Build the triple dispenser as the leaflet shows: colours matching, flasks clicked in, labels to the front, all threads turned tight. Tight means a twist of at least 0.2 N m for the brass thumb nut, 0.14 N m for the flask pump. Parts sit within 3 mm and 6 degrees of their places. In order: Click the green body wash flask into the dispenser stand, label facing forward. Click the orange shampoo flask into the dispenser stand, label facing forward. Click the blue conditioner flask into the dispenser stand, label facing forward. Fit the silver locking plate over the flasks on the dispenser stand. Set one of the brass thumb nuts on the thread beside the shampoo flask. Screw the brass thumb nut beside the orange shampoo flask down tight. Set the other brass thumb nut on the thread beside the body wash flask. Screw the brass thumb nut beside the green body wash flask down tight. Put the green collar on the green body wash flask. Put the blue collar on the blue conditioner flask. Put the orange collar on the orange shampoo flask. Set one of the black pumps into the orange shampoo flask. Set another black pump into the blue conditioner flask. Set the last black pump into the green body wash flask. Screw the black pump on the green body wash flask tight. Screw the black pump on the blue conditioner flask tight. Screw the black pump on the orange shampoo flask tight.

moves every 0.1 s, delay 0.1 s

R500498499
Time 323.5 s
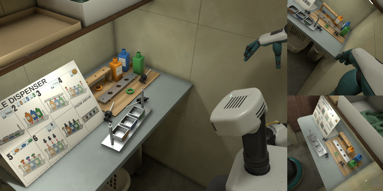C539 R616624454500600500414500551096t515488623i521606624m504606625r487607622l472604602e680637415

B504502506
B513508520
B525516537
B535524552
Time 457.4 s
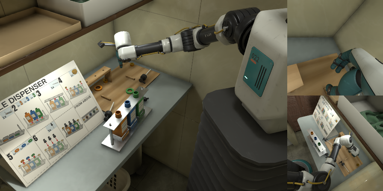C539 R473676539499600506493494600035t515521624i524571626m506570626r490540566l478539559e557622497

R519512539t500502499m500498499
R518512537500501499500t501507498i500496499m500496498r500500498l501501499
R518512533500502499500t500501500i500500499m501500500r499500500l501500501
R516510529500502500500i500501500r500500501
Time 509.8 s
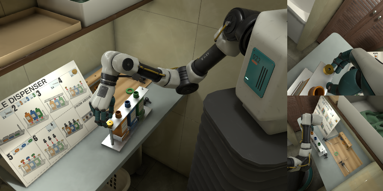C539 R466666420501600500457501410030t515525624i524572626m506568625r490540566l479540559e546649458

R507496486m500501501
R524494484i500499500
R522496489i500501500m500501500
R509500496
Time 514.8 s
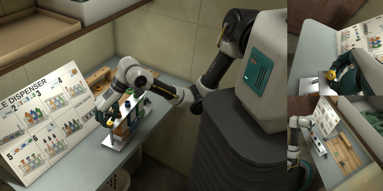C539 R470666416500600501413500450013t512532624i524564626m506556623r490543556l478542551e557657437

R503499495499499500500t501497500i499504500m500503500
Rt502496500i499506500m500506500
Rt504492500i500508499m500514501r500497503l500499501
R502498497t504492500i501504499m500515501r500498506l501498505
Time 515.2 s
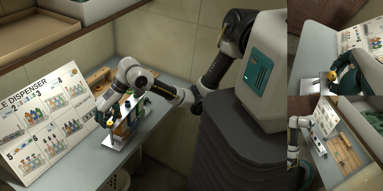C539 R470666415500600500414500450023t512527624i522569626m506561623r490542556l478542551e558658437

Rt502496500m500510501r500499505l500498504
Rt501500500i501499500m500502501r500500503l501499506
Rm500498501r500500502
Rr500500502l501500504
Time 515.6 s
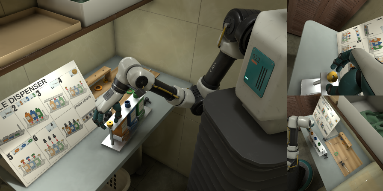C539 R470666415500600500414500450035t515522624i524571625m506573625r490540562l479539557e558658437

Rr500500502l500500502
R501499498500499500500r500500502
R501499498500494500500r500500502
R501498498500488500500r500500502
R501498498500480500500
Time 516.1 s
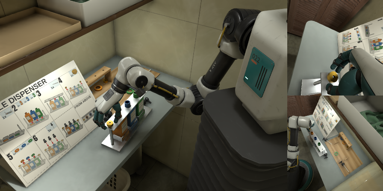C539 R470666414500600500415500447034t515522624i524571625m506571625r490540565l478539560e557657438

R501498498500475500500
R501499498500473500500
R501498497500474500500
R501498497500478500500
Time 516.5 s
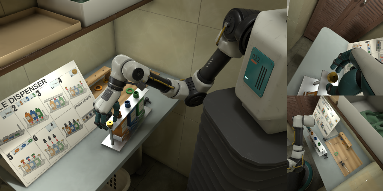C539 R471666414500600500437500422034t515522624i524571625m506571625r490540566l479539560e552654448

R501498498500484500500
R501498498500492500500
hold
hold
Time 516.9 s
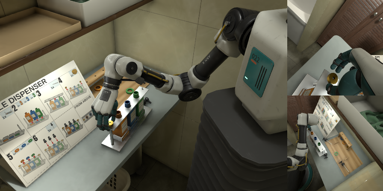C539 R471666414500600500458500409034t515522624i524571625m506571625r490540566l479539560e548652451

R501499499
R500499500
R500499501
R500499502
R500500502500501499500
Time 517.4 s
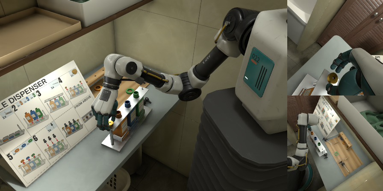C539 R470666414500600500458500409034t515522624i524571625m506571625r490540566l479539560e548652451

hold
hold
hold
Rt500511500i500488500m500488500
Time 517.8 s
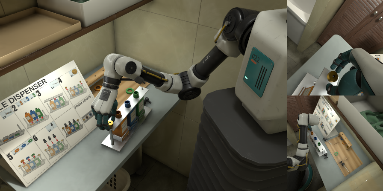C539 R470666415501600500457501410034t515522624i524571625m506571625r490540566l479539560e548651452

hold
Rt500510500i500494500m500494500
Rt501507498i499496498m500497498
Rt503524491i497488495m500489494r500500498l500500498
Rt505538481i496479492m499481490r500500497l501500497
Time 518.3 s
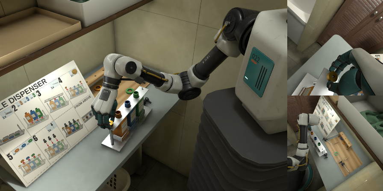C539 R470666415501600500457501410019t515529625i524563626m506563626r490540566l479539560e548651452

Rt506542478i496477491m499479489r500500497
Ri496476490m499479489r500500497l501501497
Rr500500497
Rt506542478r500500497l500500498
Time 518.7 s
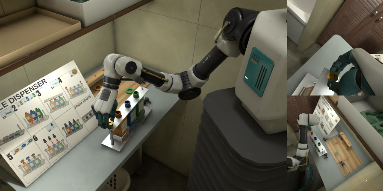C539 R471666415501600500457500410017t514531624i520564625m505561625r490540562l479540556e548651452

Rt506542477i504472488m504487493r500500497l500500498
R500498499500504501500
R500498499500509500500t505541477m504488494r500501497l500501498
R502498498500513500500t503539480i495475490m502489495l500501498
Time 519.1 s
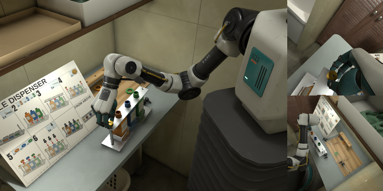C539 R470666415501600500455500411013t516531624i525564626m503556623r490540559l479540554e548651452

R502498497500515500500t502534483i493479491m502490495
R502498497500516500500t502531486i493482493m501490495r500501499l500501499
R501498497500516500500t503528489i494483494m501491496
R502498498500516500500t504526490r499501499
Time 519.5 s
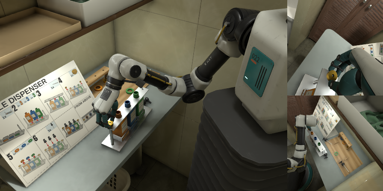C539 R470666415501600500438500422014t513532624i526563626m506559624r490541557l478542552e552654449

R502498498500516500500i496484494m500492497r499502499
R501498498501516500500t507525490
R501498498501516500500
R501498498500516500500t510528489i497484494m500490496
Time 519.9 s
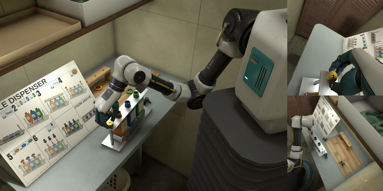C539 R470666415501600500422500438015t510531624i524562625m506560625r490543556l478542551e555656442

R501498499500516500500t511531487i497483493m499488495
R501498499501516500500t513532486i496483493m499487494
R501498498501516500500
R501498498500513500500t515530487i495483493m500489495
